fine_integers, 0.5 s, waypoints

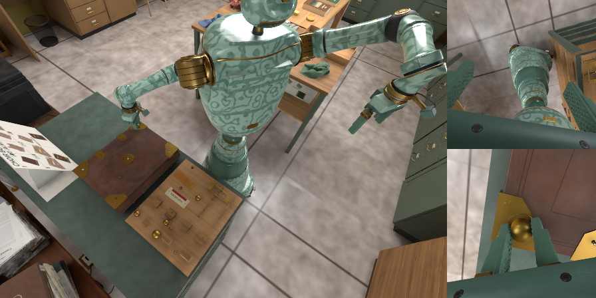R -164 -486 97, 0 0 -100, 84 -54 0, 25. L 444 194 507, 1 0 -100, 0 -100 0, 110. Base. Camera 638 -447 1008, -46 29 -84, 41 91 8
-16424,-48606,9744,-27587,-14987,15,2457,44420,19405,50741,31384,-2,80,11000,0,0,0

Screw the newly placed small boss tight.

-16495,-48587,9713,-31291,2670,9,0,44483,19414,50750,31411,15,5,11000,7,-14,-6
